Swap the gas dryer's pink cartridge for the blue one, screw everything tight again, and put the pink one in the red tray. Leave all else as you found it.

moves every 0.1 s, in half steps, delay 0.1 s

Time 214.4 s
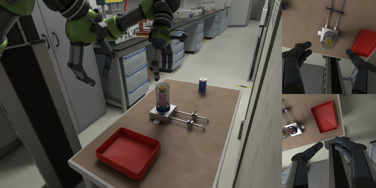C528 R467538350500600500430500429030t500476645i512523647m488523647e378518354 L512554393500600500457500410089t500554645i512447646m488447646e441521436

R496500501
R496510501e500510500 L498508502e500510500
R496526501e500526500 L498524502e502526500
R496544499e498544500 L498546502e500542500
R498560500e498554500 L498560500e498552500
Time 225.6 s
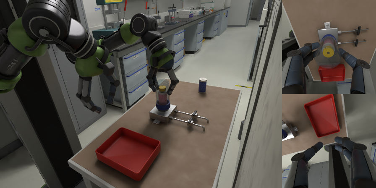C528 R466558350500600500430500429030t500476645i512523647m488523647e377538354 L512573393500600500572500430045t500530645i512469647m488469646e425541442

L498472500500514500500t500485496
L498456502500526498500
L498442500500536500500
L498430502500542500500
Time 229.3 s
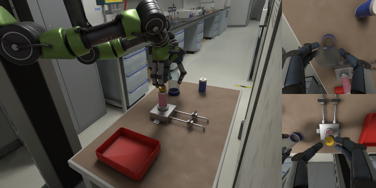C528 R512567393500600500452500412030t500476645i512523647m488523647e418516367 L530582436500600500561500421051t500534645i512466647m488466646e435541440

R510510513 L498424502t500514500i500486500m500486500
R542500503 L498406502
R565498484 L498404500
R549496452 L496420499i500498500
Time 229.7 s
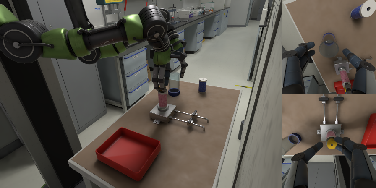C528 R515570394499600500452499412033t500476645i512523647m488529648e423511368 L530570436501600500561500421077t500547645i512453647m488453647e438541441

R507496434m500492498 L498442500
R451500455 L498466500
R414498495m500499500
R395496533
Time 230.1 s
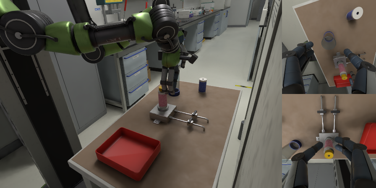C528 R517570387500600500452500412030t500476645i512523647m488523646e420515364 L531561436500600500561500421079t500548645i512452647m488452646e441541441

R398496553
R430502575t500508498
R484500575t500511498
R544498546t500503499
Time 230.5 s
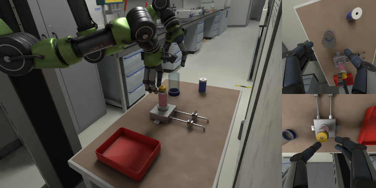C528 R504569395501600500452500412031t500475646i512523647m488523647e410523368 L530561436500600500561500421079t500548645i512452647m488452646e441541441

R580500503
R599498465t500499500
R600496445
R557496431i500488498
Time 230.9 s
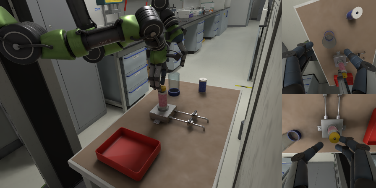C528 R514570396498600499452499412036t500476645i512530648m488530648e423511368 L530561436500600500561500421079t500548645i512452647m488452646e441540441

R510496425i500495499m500489498
R450498453500498498500i500499500
R414496495m500498499
R395496533
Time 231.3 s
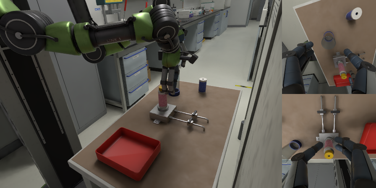C528 R517569387500600500453500412029t500476645i512523647m488523646e420515364 L531561436500600500561500421079t500548645i512452647m488452646e441541441

R398498553
R430506573m500501501
R484506575t500509499
R544498546t500503500
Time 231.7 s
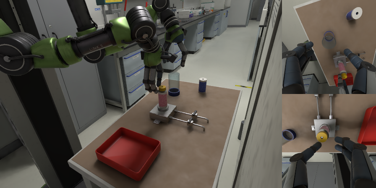C528 R504569395501600500453500412031t500475645i512523647m488523647e410523368 L530561436500600500561500421079t500548645i512452647m488452646e441541441

R580498504
R597498466t500499500
R598494444
R557496431i500488498
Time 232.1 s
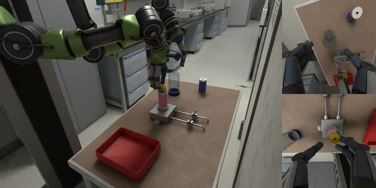C528 R514570396499600499452499412037t500476645i512530648m488530648e423511368 L530561436500600500561500421079t500548645i512452647m488452646e441540441

R510496423i500495499m500489498
R452498453
R414496495i500501500m500498499
R395496535
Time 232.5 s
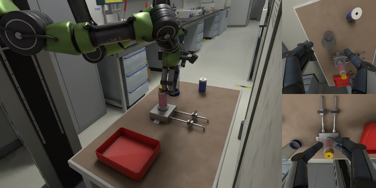C528 R517569387500600500453500412030t500476645i512522647m488523647e420515364 L531561436500600500561500421079t500548645i512452647m488452646e441541441

R398498553
R430504573t500507499
R486500575t500510498
R544498546t500503499
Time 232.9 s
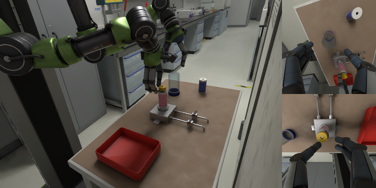C528 R504569395501600500453500412032t500474646i512523647m488523646e410522368 L530561436500600500561500421079t500548645i512452647m488452646e441541441

R580500504t500501500
R597498464
R598494444i500495499
R557496431i500487498
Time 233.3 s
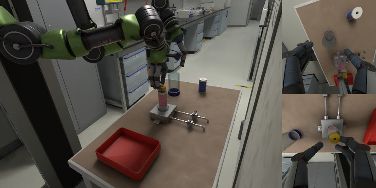C528 R514570396498600499452499412036t500476645i512530648m488529647e423511368 L530561436500600500561500421079t500548645i512452647m488452646e441540441

R512496423i500494499m500489498
R452500453i500498500m500494499
R414496495i500501500m500498500
R395496535
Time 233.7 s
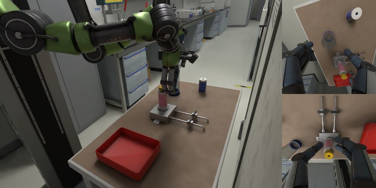C528 R517569387500600500453500412029t500476645i512522646m488523646e420515364 L531561436500600500561500421079t500548645i512452647m488452646e441541441

R398496553m500501500
R430504573
R484500575t500510498
R544498546t500503499
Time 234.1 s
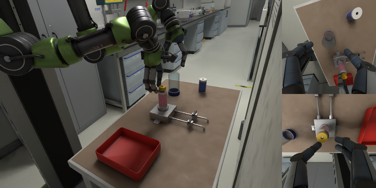C528 R504569395501600500453500412031t500475646i512523646m488523646e410522368 L530561436500600500561500421079t500548645i512452647m488452646e441541441

R580500504
R597498464t500499500
R598496444
R557496431i500488498
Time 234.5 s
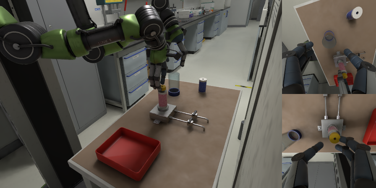C528 R514569396499600499452499412036t500477645i512530647m488530647e423511368 L530561436500600500561500421079t500548645i512452647m488452646e441540441

R510496423m500489499
R452498453i500498500
R414496495m500498500
R395496535i500501500
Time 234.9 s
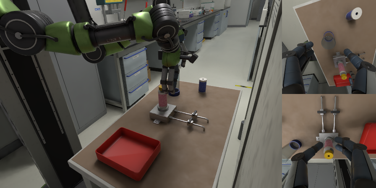C528 R517569387500600500453500412029t500476645i512522646m488523647e420515364 L531561436500600500561500421079t500548645i512452647m488452646e441541441

R398498553i500501500
R430504573t500507499
R486500575t500510498
R544498546t500503500
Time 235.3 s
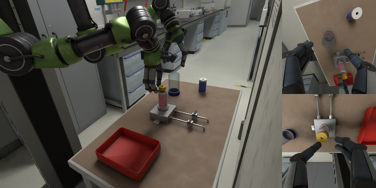C528 R504569395501600500453500412031t500475646i512523646m488523647e410522368 L530561436500600500561500421079t500548645i512452647m488452646e441541441

R580500504
R597498464t500499500
R600494445i500495500
R557496431i500488498
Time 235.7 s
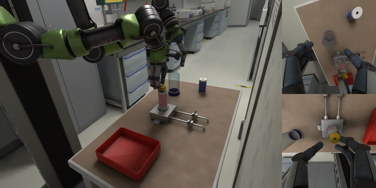C528 R514569396498600499452499412036t500476645i512530647m488529648e423511368 L530561436500600500561500421079t500548645i512452647m488452646e441540441

R516496421i500494499m500489498
R482500435i500499500
Rm500498500
hold
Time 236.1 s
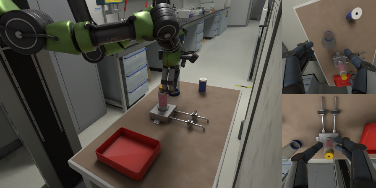C528 R519569385500600500453500412030t500476645i512522646m488523646e424511364 L531561436500600500561500421079t500548645i512452647m488452646e441541441

Rm500501500
hold
hold
R498498500
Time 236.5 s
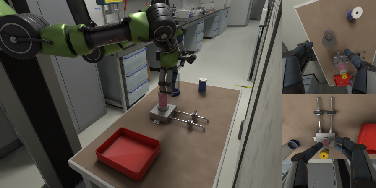C528 R518569384500600500453500412030t500476645i512523647m488523646e423511363 L530561436500600500561500421079t500548645i512452647m488452646e441541441

R492498501
R463498517
R431498533
R405498548
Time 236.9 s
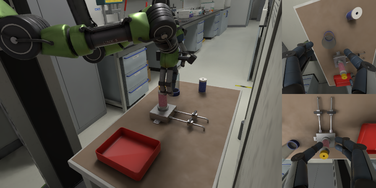C528 R516569386500600500453500412030t500476645i512523647m488523646e419515364 L530561436500600500561500421079t500548645i512452647m488452646e441541441

R404498556
R428502575t500507499
R484498575t500509499
R542496546t500503500
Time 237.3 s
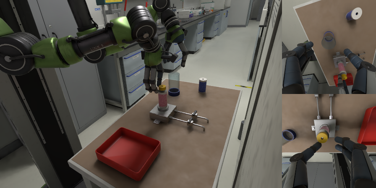C528 R504569395501600500453500412031t500475646i512523647m488523646e410523368 L530561436500600500561500421079t500548645i512452647m488452646e441541441

R574500504
R558500469t500499500
R528498455
R500498470i500489498
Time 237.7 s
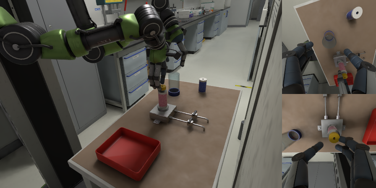C528 R513569396500600499452499412034t500476646i512530648m488524646e419515368 L530561436500600500561500421079t500548645i512452647m488452646e441540441

Ri500493498
Ri500498499m500499500
hold
R498498498i500501501
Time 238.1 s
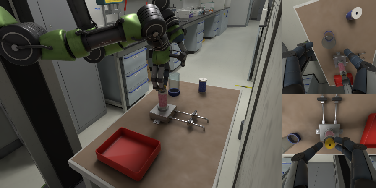C528 R512568394500600500453500412030t500476646i512522646m488524646e418516367 L530561436500600500561500421079t500548645i512452647m488452646e441541441

hold
hold
hold
hold
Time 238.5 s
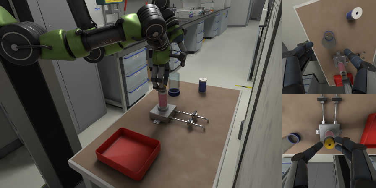C528 R513569393500600500453500412030t500476646i512523647m488523646e418516367 L531561436500600500561500421079t500548645i512452647m488452646e441541441

R496496499
hold
hold
hold
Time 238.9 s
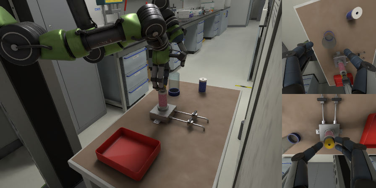C528 R513568393500600500453500412030t500476646i512523647m488523646e418516367 L530561436500600500561500421079t500548645i512452647m488452646e441541441

R498502500t500505500i500494500m500495500
R498506502500498500500
R496504501500494500500t500505500i500494500m500495500
R496502501500484500500t500505500i500495500m500495500
R496500499500460500500t500504500m500495500
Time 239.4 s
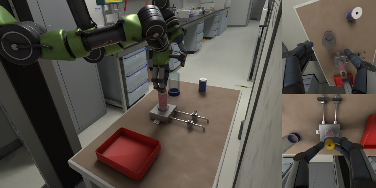C528 R512569393500600500456500410019t500481646i512516647m488519647e419516367 L530561436500600500561500421079t500548645i512452647m488452646e441541441

R496500499500432500500t500506497i500495498m500495498
R496500499500410500500t500513494i500490496m500490496
R496498499500406500500t500517493i500488495m500488495
R496494499502428500500t500517493i500488495m500487495
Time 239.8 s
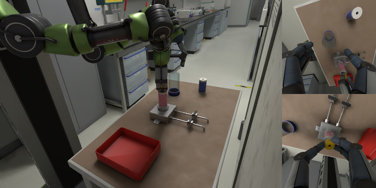C528 R512569393500600499496499400016t500483645i512514646m488517646e425509367 L530561436500600500561500421079t500548645i512452647m488452646e441541441

R496490499i500488495
Rm500486495
Ri500488495
hold
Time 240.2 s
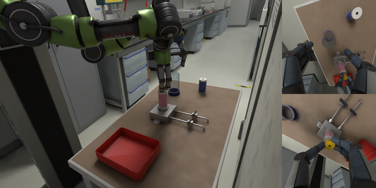C528 R512569393500600500514500401015t500483644i512514646m488517646e429505367 L530561436500600500561500421079t500548645i512452647m488452646e441541441

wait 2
R496498499
R496496499
R496484499
R496470497
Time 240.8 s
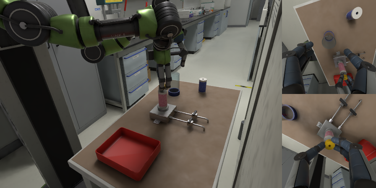C528 R512568393500600500514500401015t500483644i512514646m488517646e429505367 L530561436500600500561500421079t500548645i512452647m488452646e441541441

R494452485500506500500
R490442466500514500500 L496498497
R488452438500528500500 L491498489500502500500
R483470413500538500500 L485498474500508500500
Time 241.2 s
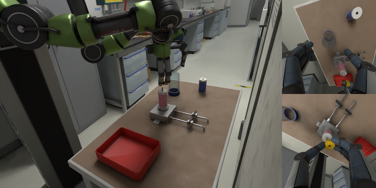C528 R512560389500600500507500400015t500483644i512514646m488517646e426508365 L530561435500600500561500421079t500548645i512452647m488452646e441541441

R482488395500546500500 L475498448500516500500
R480494388500550500500 L464500421500526500500
R481496387500550500500 L455500397500532500500
R483498387500550500500 L447502384500538500500
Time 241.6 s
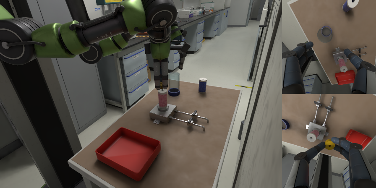C528 R509559372500600500481500402015t500483644i512514646m488517646e420515357 L526561425500600501551501414079t500548645i512452647m488452646e438541440

R483498387500550500500 L444502376498540500500
R483498387498550500500 L442502375498542500500
R481498387498552500500 L445502380498540500500
R481498387498552500500 L450500391498536500500
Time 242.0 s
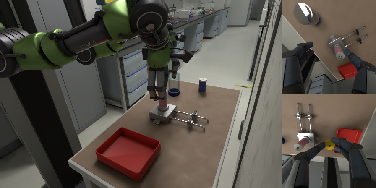C528 R507559354500600500454500411015t500483644i512514646m488517646e415519350 L517561405500600501531501405079t500548645i512452647m488452646e435541439

R481498387500550500500 L461500414498528500500
R483496387500550500500 L472500440498518500500
R484496393500548500500 L484500466498510500500
R485498401498544500500
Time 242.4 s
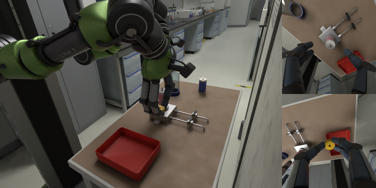C528 R505558335500600500431500427015t500483644i512514646m488517646e411521344 L512562393501600500518500402079t500548645i512452647m488452646e435541438

R486498422498534500500 L495498495
R489498444498524500500m500485494
R492498469500514500500
hold
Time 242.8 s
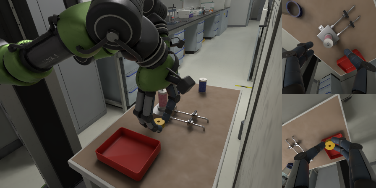C528 R503559325500600500420500440015t500483644i512514646m488517646e409522341 L512562392501600500517500402079t500548645i512452647m488452646e435541438

R497498496
hold
hold
L498510500t500490501i500508500m500509500
L498526500t500487501i500511500m500512500
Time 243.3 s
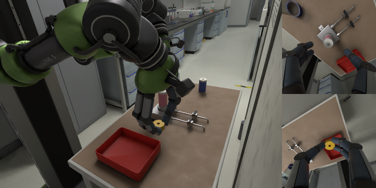C528 R503559324500600500420500440015t500483644i512514646m488517646e409522341 L512562392501600500518500402076t500547645i512453647m488454646e435541438

L498550502t500488500i500511500m500512500
L498568502t500488500i500512500m500512500
L498568502t500488500i500512500m500512500
L498556500500500500500t500488500i500512500m500512500
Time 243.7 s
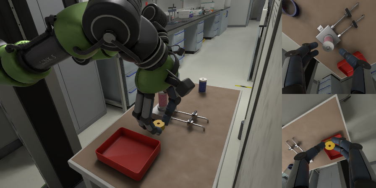C528 R503558324500600500420500440015t500483644i512514646m488517646e409522341 L512571393500600500518500402045t500531646i512468647m488469647e432541439

L498532500t500495500i500513500m500512500
Lt500494500i500506500m500505500
Li500506500m500505500
Lt500493498i500504499m500504499
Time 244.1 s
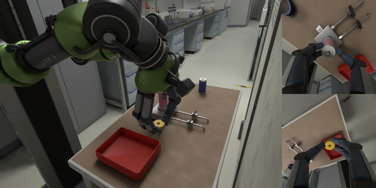C528 R503558324500600500420500440015t500483644i512514646m488517646e409522341 L512575392500600500517500402029t500523646i512478647m488477647e431541439

Lt500487495i500509497m500510497
Lt500485494i500510496m500511496
Lt500488495
L498494500t500487496i500511497m500512497
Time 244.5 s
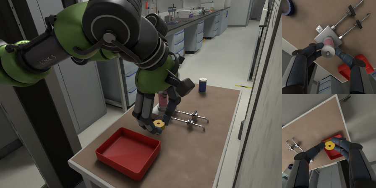C528 R503558324500600500420500440015t500483644i512514646m488517646e409522341 L512576393500600500518500402025t500521645i512479646m488478646e430541440

L498484500i500512496m500513496
L498468500t500485495i500513496m500515496
L498442500
L496416501m500514496
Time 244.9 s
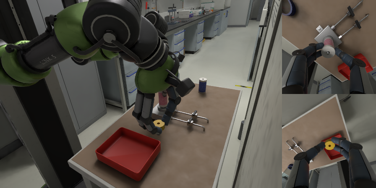C528 R503558324500600500420500440015t500483644i512514646m488517646e409522341 L512572393500600500517500402025t500521645i512479646m488479646e431541439

L496396499t500483494i500513496m500515495
L496386499
L493384493t500484494
L484392482500502500500m500514495
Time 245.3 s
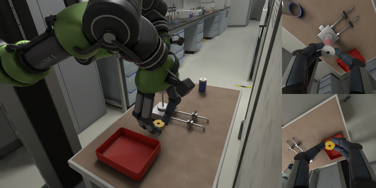C528 R503558324500600500420500440015t500483644i512514646m488517646e409522341 L512555392501600500518500402025t500521645i512479646m488479647e438541437

L464424451500504500500
L444462420502506502500t500485495i500512496
L429492396502508502500
L420506385500508500500
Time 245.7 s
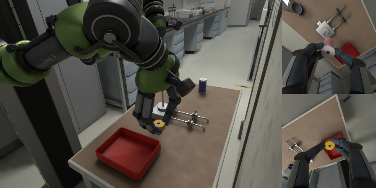C528 R503558324500600500420500440015t500483644i512514646m488517646e409522341 L505546382500600501515500401025t500521645i512479646m488479646e441540433

L419514382498508500500
L418516384498508500500
L422526387498508500500
L426538389498508500500
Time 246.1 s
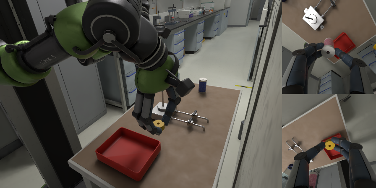C528 R503558324500600500420500440015t500483644i512514646m488517646e409522341 L493549363500600501510501401025t500521645i512479646m488479646e439540431

L434564405498506500500t500486495
L446588422
L462606451
L479610473498502500500
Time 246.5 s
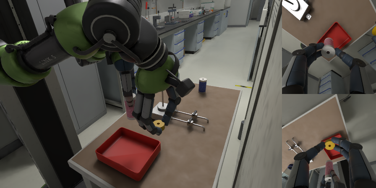C528 R503558324500600500420500440015t500483644i512514646m488517646e409522341 L484561349500600501508501400025t500521645i512479646m488479646e436541431

Rt500515494i500489496m500484493 L491592491
L496568497
L498538500
hold
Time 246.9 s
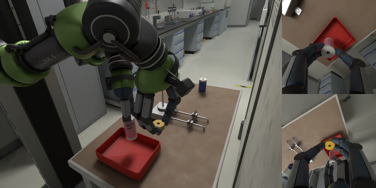C528 R503558324500600500420500440015t500483644i512514646m488517646e409522341 L483573348500600500507500400025t500521645i512479646m488479646e434541434

hold
L498500502
hold
hold
L498506502
